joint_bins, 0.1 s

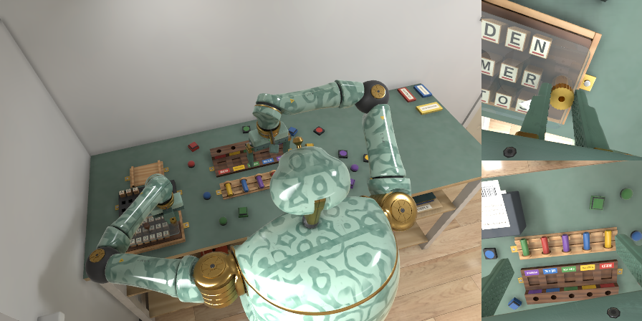R joints 132 19 -96 102 -93 107 -133, 410 -37 319, 0 0 -100, 0 100 0, 110. L joints 86 63 -87 108 111 -99 -106, 467 326 72, 1 0 -100, -3 -100 0, 23. Torso joints 282. Base. Camera -215 240 1140, 61 -18 -77, -35 -93 -6

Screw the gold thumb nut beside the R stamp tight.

128 128 128 128 128 128 128 255 124 128 133 127 128 126 85 36 128 128 128 128
